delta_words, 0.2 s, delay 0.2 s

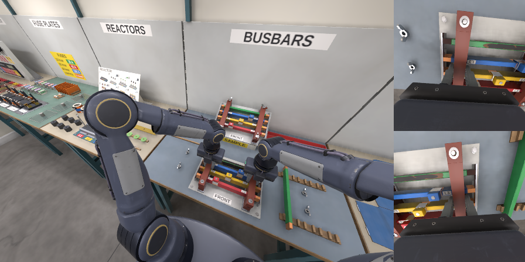R 245 555 266, 0 100 -1, 92 0 -39, 26. L 59 555 344, 0 100 0, 92 0 -39, 26. Base. Camera 617, 0 69 72, 100 0 0

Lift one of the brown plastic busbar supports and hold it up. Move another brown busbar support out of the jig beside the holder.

R up 35 tipaway 0 close 25 L left 1 up 36 tipaway 0 close 26 B500500500
